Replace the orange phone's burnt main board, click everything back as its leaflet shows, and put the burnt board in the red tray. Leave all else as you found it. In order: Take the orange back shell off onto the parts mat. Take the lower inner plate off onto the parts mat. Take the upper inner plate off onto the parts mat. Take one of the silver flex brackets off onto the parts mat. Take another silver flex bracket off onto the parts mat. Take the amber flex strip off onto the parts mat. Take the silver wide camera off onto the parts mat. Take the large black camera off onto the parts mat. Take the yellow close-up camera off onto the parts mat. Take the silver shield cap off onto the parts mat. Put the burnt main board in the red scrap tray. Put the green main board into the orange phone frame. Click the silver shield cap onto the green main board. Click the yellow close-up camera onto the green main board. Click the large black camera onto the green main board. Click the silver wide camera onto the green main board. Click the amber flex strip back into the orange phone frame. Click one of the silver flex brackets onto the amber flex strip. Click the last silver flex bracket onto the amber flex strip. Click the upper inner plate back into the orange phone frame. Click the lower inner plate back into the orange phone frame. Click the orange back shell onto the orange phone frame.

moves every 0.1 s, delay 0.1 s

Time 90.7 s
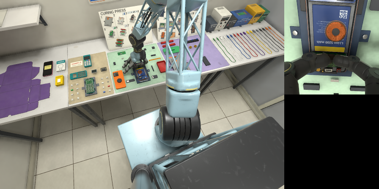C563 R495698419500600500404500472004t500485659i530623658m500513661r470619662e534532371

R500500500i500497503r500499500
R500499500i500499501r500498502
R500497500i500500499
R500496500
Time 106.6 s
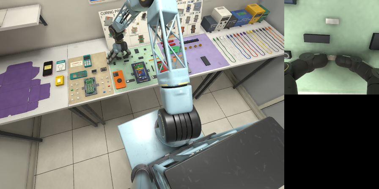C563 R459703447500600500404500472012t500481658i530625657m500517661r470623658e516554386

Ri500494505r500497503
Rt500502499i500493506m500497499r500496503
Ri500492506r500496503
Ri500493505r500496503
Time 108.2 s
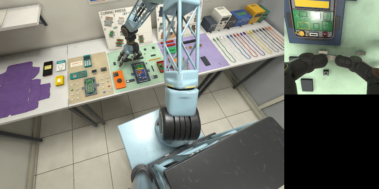C563 R485695433500600501404500472012t500481658i530611667m500516660r470612667e532538376

R539504479
R526508486
R513509493
R504506497
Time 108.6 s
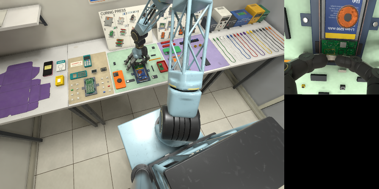C563 R498697426500600500404500472012t500481658i530611667m500516660r470612667e540533372

hold
hold
hold
R500502500500501500500i500499501m500495498r500498501
R500503500t500503499i500496503r500495503
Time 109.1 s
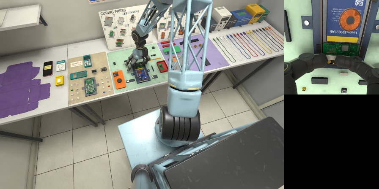C563 R499698425500600500404500472012t500481658i530611667m500516660r470612667e540533372

R500504500i500493504r500493504
R500503500i500493504r500494504
R500503500i500494503r500494504
R500504500i500496502
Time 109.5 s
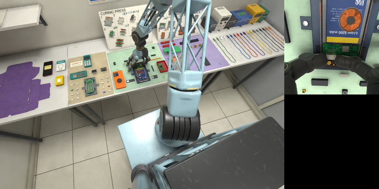C563 R499699425500600500404500473012t500480658i530605671m500516660r470605671e539534373

R500506500i500497502r500497502
R500508500
R500509500
R499510500
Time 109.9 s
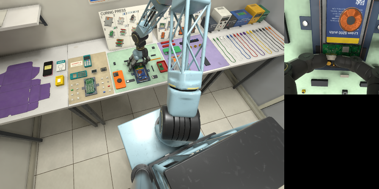C563 R499699425500600500404500473013t500480657i530601673m500516659r470601673e539535374

R499511500
R500511500
R500511500
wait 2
R500508500t500502500m500497500
R500505500t500500501m500499500
R500502500t500499500m500501500
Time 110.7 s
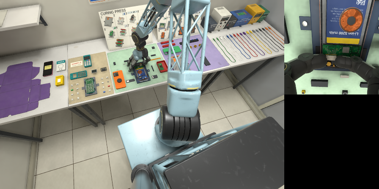C563 R499700425500600500404500473013t500480656i530601674m500516658r470601674e539535374

R500499500
R500491503t500498500m500502500
R502483509t500498500m500502500
R506483525t500496501i500512493m500505501r500511493
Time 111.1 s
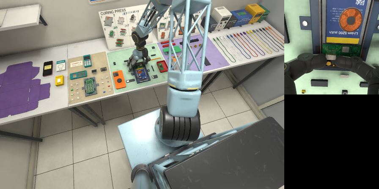C563 R499698425500600500404500473015t500479656i530601674m500517658r470601674e540534373

R510489541i500516490m500505502r500516490
R513496553i500516489r500516489
R514499555i500513490r500513490
R513503555t500499501r500509493
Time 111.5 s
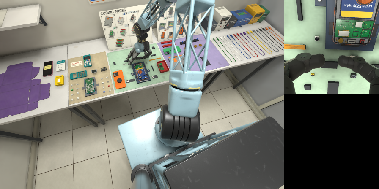C563 R502693440500600500404500473023t500476657i530615665m500522659r470615665e544537375

R512507551i500505495r500506495
R509514535i500503498m500501500
R505517518
R502513506
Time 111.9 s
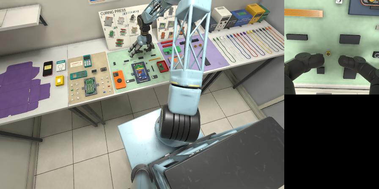C563 R507696459500600499404499473025t500474658i530623658m500523660r470624658e548549384

hold
hold
R499500499
hold
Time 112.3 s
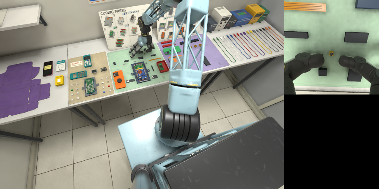C563 R508699461500600500404500473025t500474658i530625657m500523660r470624657e548551386

hold
R500502500t500502500m500499500
R500504500t500506500m500495500
R500507500500499500500
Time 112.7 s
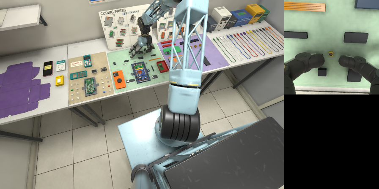C563 R508700461500600500404500473022t500476658i530625657m500522660r470624657e547552386

R500507499m500495500
R500506499t500499499m500499499
R500504500t500503498i500496503m500493497r500496503
R500502500t500501500i500500499m500499500r500500499
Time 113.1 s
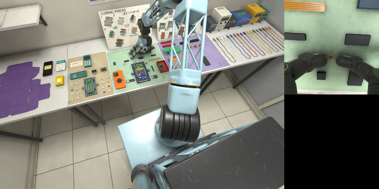C563 R508702461500600500404500472015t500479658i530624657m500518659r470624657e547553387

R500501500t500502499i500499500m500497499r500501500
Rt500506497i500496504m500491496r500496503
Rt500501500i500502499m500500501r500501499
Rm500504503r500502498
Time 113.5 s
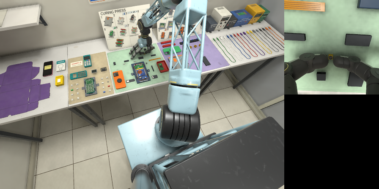C563 R508703461500600500404500472004t500483656i530622660m500511657r470621660e547553387

Rt500500502m500502503r500504497
Rt500504501m500497501
hold
Rt500505500m500495500
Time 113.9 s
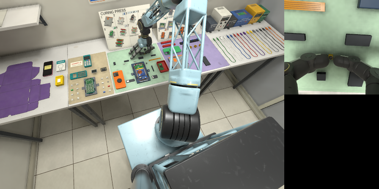C563 R508703461500600500404500472004t500484658i530624657m500512660r470625656e547553387

Rt500504500m500495500
Rt500500499m500499499
Rt500501499i500495504m500497498r500495504
Ri500493506r500493506
Rt500502499i500492506m500496498r500493506
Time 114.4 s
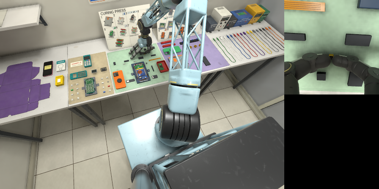C563 R508703461500600500404500472002t500486658i530622659m500511660r470622659e547553387

Ri500492506r500493506
Ri500494504r500493505
Ri500495503r500495503
hold
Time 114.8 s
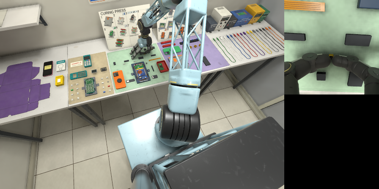C563 R508703461500600500404500472001t500486658i530615665m500511660r470616664e547553387

R500499500i500497502r500496502
R500492500
R499484497
R495479486
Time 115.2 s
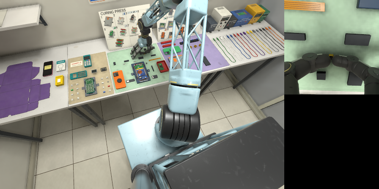C563 R508702461500600500404500472001t500486658i530612667m500511660r470611667e548553387

R490479473
R485485461
R482493454
R481499451
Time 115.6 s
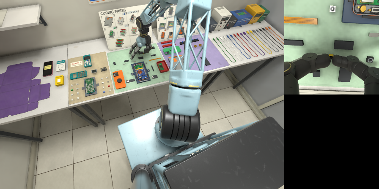C563 R504694451500600501404500472001t500486658i530611667m500511660r470611667e546543380

R481500451
R483501454
R485503459
R489506470
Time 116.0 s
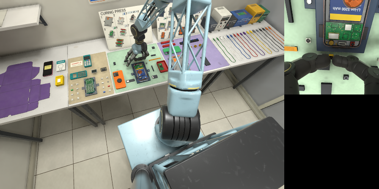C563 R497694432500600501404500472001t500486658i530611667m500511660r470611667e539534373

R493509482499501500500
R497507493
R500503498499500500500
hold
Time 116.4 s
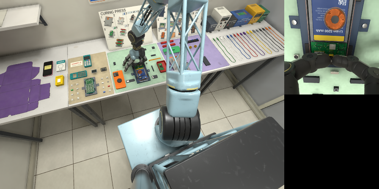C563 R493697423500600500404500473001t500486658i530611667m500511660r470611667e535533372

hold
hold
R500501500
R500503500
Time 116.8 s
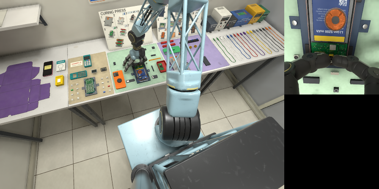C563 R493697423500600500404500473001t500486658i530611667m500511660r470611667e536533372

R500504500
R500503500
hold
hold
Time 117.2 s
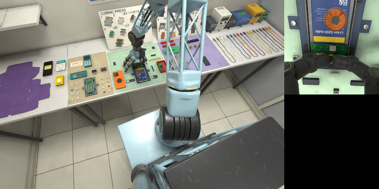C563 R493698423500600500404500473001t500486658i530611667m500511660r470611667e535534373

R500501500m500497499
Rt500501500m500499500
R500498500t500499500m500501500
R500495500500500501500
R500494499t500498500m500502500
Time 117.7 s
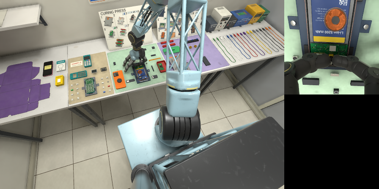C563 R493698423500600500404500473002t500486658i530611667m500511660r470611667e535534373

R498495499500500501500t500496500i500506496m500505500r500506496
R492498498i500510493r500509494
R488500497i500510492r500511492
R490503497i500508494
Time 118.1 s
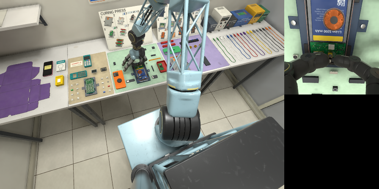C563 R492696423499600500404499473009t500483658i530616664m500515660r470615664e536533372

R496505499i500505496r500505496
R500506500
R500506500r500502498
R499507499i500502498
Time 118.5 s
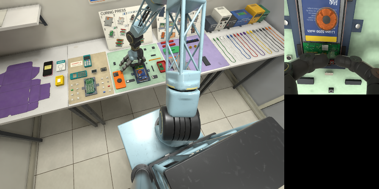C563 R490698422499600500404499473010t500482657i530623658m500516660r470623658e534533372

R499508499t500499501
R499507499t500499502
hold
hold
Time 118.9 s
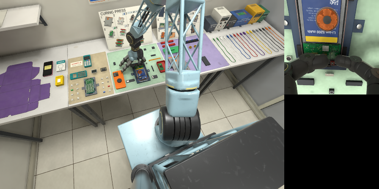C563 R490699423499600500404499473010t500482656i530622659m500516660r470624657e533534373

R499500499t500498504
R499493500
R498490505t500498504
R496490512t500500501e508502502
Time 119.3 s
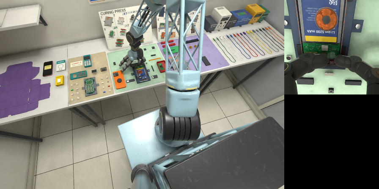C563 R490697422499600500404499473012t500481658i530622659m500516660r470624657e534533372

R491494524t500501499
R488498534
R486499542
R485500545500500499500
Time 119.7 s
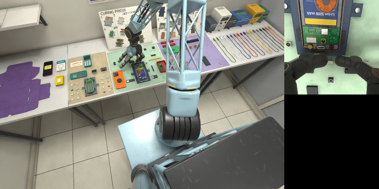C563 R487694431499600500404499473012t500481659i530622659m500516660r470624657e535536375

R486503545
R486507540
R491511527
R495513514
